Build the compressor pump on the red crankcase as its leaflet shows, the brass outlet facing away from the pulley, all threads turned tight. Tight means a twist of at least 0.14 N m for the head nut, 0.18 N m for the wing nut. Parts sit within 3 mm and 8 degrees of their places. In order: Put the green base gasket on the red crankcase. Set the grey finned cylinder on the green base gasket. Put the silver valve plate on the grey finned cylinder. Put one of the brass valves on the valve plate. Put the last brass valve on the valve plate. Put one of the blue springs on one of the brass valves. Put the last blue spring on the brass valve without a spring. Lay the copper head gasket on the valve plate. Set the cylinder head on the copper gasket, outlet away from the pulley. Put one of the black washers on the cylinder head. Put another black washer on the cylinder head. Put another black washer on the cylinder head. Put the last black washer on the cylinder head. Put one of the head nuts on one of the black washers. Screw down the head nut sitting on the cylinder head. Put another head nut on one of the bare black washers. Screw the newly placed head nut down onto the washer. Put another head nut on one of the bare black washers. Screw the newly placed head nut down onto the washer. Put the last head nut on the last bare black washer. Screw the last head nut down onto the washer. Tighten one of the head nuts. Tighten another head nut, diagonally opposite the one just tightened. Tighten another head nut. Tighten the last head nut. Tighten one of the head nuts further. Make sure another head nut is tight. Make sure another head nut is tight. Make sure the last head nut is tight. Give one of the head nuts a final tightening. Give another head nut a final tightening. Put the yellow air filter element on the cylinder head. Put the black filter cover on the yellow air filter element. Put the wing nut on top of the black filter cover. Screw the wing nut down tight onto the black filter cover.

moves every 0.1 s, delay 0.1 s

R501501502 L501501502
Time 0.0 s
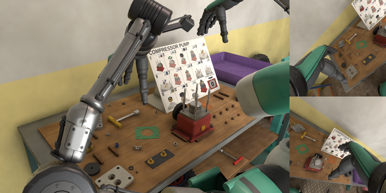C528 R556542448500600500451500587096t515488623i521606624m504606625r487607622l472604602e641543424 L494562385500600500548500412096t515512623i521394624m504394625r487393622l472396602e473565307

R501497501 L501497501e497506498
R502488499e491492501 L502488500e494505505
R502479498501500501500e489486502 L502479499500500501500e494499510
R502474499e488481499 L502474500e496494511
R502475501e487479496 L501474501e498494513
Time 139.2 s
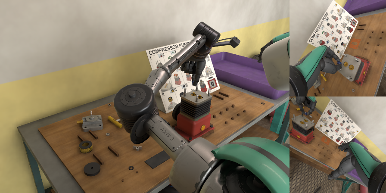C528 R623570459500600500435500576096t515488623i521606624m504606625r487607622l472604602e700572407 L550588452499600499506499400001t515464624i516441625m507455563r490457556l478458551e498569371

L501512502
hold
hold
hold
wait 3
L500502502
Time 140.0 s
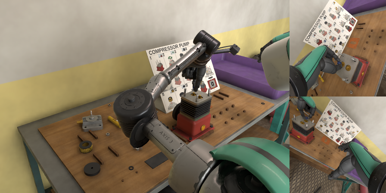C528 R623570459500600500435500576096t515488623i521606624m504606625r487607622l472604602e700572406 L550592452500600500506500400001t515464624i516441625m507455563r490457556l478458551e498570370

L500504503
L500506503
L500507503
L500507502
L501507502
L501507502
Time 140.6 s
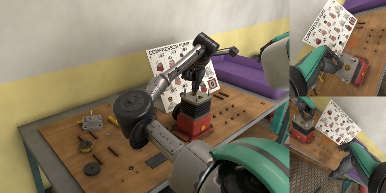C528 R623570459500600500435500576096t515488623i521606624m504606625r487607622l472604602e700572406 L550594453500600500506500400001t515464624i516441625m507455563r490457556l478458551e497572370

L501506502
L500505502
hold
hold
hold
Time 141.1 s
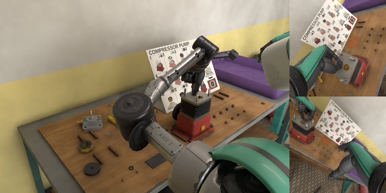C528 R623570459500600500435500576096t515488623i521606624m504606625r487607622l472604602e700572406 L550596453500600500506500400001t515464624i516441625m507455563r490457556l478458551e497573370

Lt501495498i501506498
Lt500501500i500501500
Li500499500
Lt500501500i500498500
Lt500501500i500498500
Lt500502500i499497500
Lt500505500i499495500m500501504r500502504l500501503
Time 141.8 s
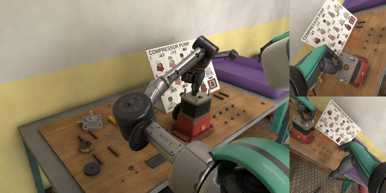C528 R623570459500600500435500576096t515488623i521606624m504606625r487607622l472604602e700572406 L550596453500600500506500400005t515467624i516439626m507455563r490457556l478458551e497573370

Li499497500
Lm500502505r500502507l501502506
Lm500500506
Lr500500503l500500503
Lm499499504r500500502l500500502
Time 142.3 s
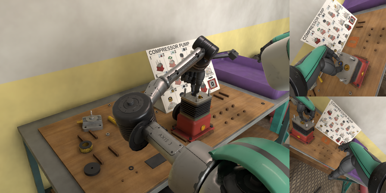C528 R623570459500600500435500576096t515488623i521606624m504606625r487607622l472604602e700572406 L550596453500600500506500400010t515471624i515435626m507457570r490459563l479461557e497573370

L501499502r500500502e493496494
L501495502m500500502
L500487502m500500502r500500501l501500501
L501479502
L501476502l500500501
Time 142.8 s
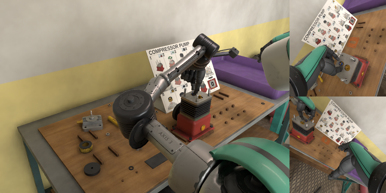C528 R623570459500600500435500576096t515488623i521606624m504606625r487607622l472604602e700572406 L550592453500600500506500400011t515471624i515435626m506457574r490459565l479461559e498569370

L501480502
L500489502
L500496502
hold
hold
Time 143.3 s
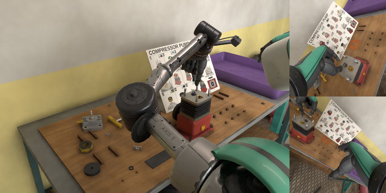C528 R623570459500600500435500576096t515488623i521606624m504606625r487607622l472604602e700572406 L550585453500600500506500400011t515471624i515435626m506457574r490459566l478461560e499567371

L501501502
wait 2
B502497502
B507488508
B514475516
B521462524
